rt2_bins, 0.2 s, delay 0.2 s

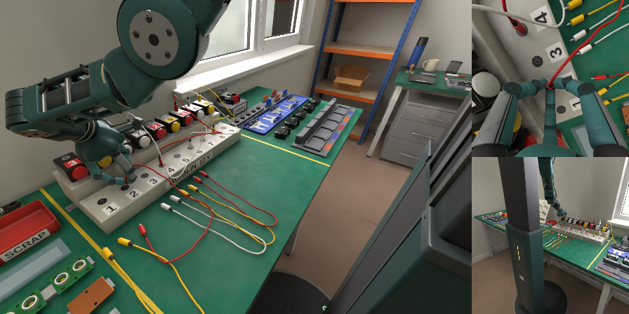R 478 131 78, -9 -21 -97, -60 79 -12, 12, tips 0 -14 152, 12 7 152, -12 7 152. Base. Camera 7 304 442, 48 -66 -58, -80 -60 2

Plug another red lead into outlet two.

0 129 129 126 129 129 128 255 128 128 128 128 128 128 128 128 128 128 128 128
